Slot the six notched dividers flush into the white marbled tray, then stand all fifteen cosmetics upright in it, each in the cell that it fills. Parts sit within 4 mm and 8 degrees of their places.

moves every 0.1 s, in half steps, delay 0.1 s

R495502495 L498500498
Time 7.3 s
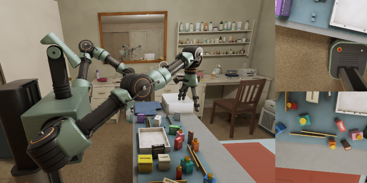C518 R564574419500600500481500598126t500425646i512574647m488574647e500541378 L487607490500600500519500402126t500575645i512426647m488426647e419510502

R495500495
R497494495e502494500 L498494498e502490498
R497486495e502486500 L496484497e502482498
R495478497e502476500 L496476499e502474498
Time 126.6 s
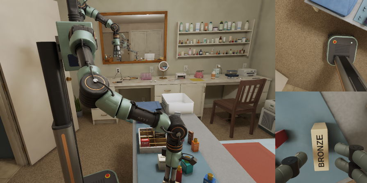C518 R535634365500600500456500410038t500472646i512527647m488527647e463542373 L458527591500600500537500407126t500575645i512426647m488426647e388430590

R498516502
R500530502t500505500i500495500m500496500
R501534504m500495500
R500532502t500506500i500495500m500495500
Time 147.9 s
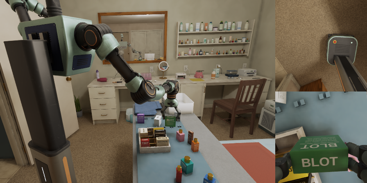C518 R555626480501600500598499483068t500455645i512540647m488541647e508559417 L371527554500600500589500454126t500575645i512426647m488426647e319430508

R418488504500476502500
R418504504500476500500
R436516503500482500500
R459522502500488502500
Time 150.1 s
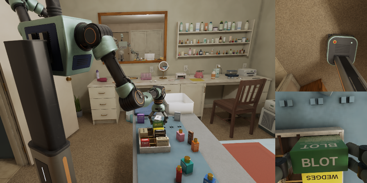C518 R536636481501600502600499503068t500455645i512540647m488541647e494567412 L371527554500600500589500454126t500575645i512426647m488426647e319430508

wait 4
R498502500
hold
hold
hold
R498512500
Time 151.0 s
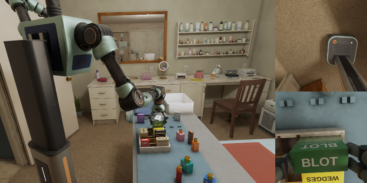C518 R535637481501600502600499503068t500455645i512540647m488541647e494567413 L371527554500600500589500454126t500575645i512426647m488426647e319430508

R498522500
R498528500
R500526498t500507500i500494500m500494500
R500518498t500502500i500498500m500498500
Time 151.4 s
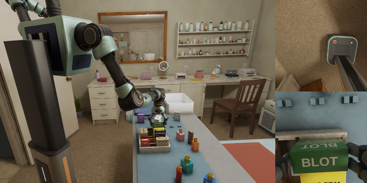C518 R535640481500600502600500503068t500455645i512540647m488541647e493568414 L371527554500600500589500454126t500575645i512426647m488426647e319430508

Rt500499500i500501500m500501500
Rt500498500i500502500m500502500
Rt500497500i500503500m500504500
R498502498t500496500i500504500m500504500
R498498498t500496500i500506500m500506500
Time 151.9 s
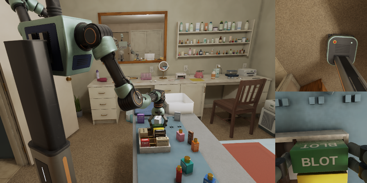C518 R535643481501600502600499503073t500453646i512542647m488543647e492568415 L371527554500600500589500454126t500575645i512426647m488426647e319430508

R498482498t500499500
R500464500t500499500i500505500m500504500
R501460506500492500500t500498500i500504500m500504500
R503468517500482500500
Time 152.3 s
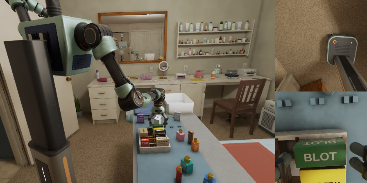C518 R535638482501600502600499503081t500450646i512548647m488548647e493568414 L371527554500600500589500454126t500575645i512426647m488426647e319430508

R503478537500464500500
R505486554498446500500
R506494562498436500500
R507498567500434500500
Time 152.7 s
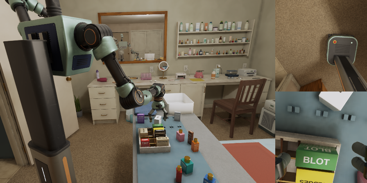C518 R536633489500600501596499528086t500448646i512551647m488551647e494568421 L371527553500600500589500454126t500575645i512426647m488426647e319430508

R507502567500434500500
R505504564498434500500
R506510562498434498500
R506514558500436498500
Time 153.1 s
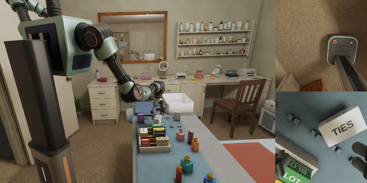C518 R538633504500600500571500570086t500448646i512551647m488551647e494566438 L371527554500600500589500454126t500575645i512426647m488426647e319430508

R505520544500452500500
R502522531500468500500
R501514515502484498500
hold
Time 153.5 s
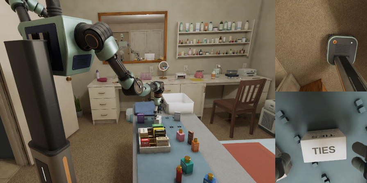C518 R539637514500600499541501591086t500448646i512551647m488551647e494562450 L371527554500600500589500454126t500575645i512426647m488426647e319430508

R499500496500500500500
hold
hold
R500516498
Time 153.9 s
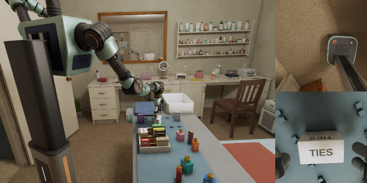C518 R539637514500600500539500592086t500448646i512551647m488551647e494562451 L371527554500600500589500454126t500575645i512426647m488426647e319430508

R503530496t500506500i500496500m500496500
R501538494t500507500
R501534496i500496500m500495500
R498522498t500502500i500495500m500495500
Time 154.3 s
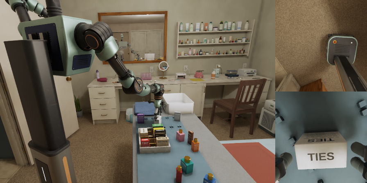C518 R540642514500600500539500592079t500452646i512548647m488549647e495561452 L371527554500600500589500454126t500575645i512426647m488426647e319430508

Ri500495500m500495500
Ri500495500m500495500
Rt500502500i500495500m500495500
Rt500503500i500495500m500495500
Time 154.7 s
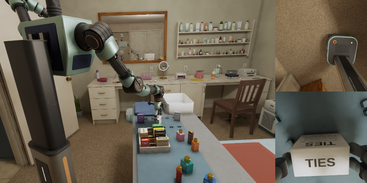C518 R539645514500600500539500592072t500454646i512543647m488543647e495560454 L371527554500600500589500454126t500575645i512426647m488426647e319430508

Rt500499500i500499500m500499500
Rt500503500i500497500m500497500
Rt500507499i500495499m500495499
Rt500510499i500493499m500493499
R500498498
R500480498t500510499i500492499m500492499
R501458496502502500500
R498446489500506500500
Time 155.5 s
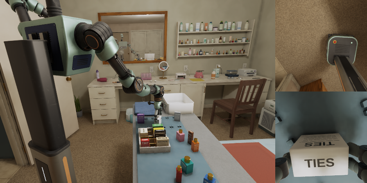C518 R539643514500600500539500592068t500455645i512541646m488541646e494561453 L371527554500600500589500454126t500575645i512426647m488426647e319430508

R498442479500508500500
R497444467500514500500
R497450456500522500500
R497456444500528500500
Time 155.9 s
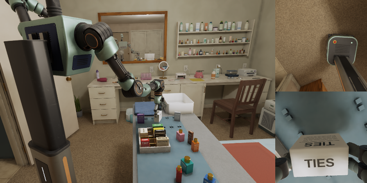C518 R539631510501600500545499589068t500456645i512540646m488541646e494564444 L371527554500600500589500454126t500575645i512426647m488426647e319430508

R499462436500530500500
R498468432500532502500
R496474428500536502500
R497478424500538500500
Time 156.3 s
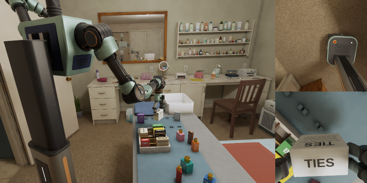C518 R538621496500600501566499575068t500456645i512540646m488540646e498566425 L371527554500600500589500454126t500575645i512426647m488426647e319430508

R498482422500538500500
R497486424500536500500
R497490426500536500500
R495494423500538500500
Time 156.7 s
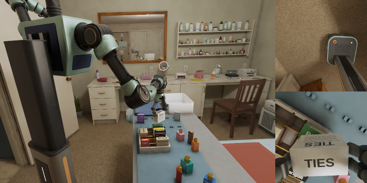C518 R538618481501600500582499557068t500456645i512540646m488540646e502563410 L371527554500600500589500454126t500575645i512426647m488426647e319430508

R496496422500538502500
R496500422500538502500
R498502422500538500500
R497506426500538500500
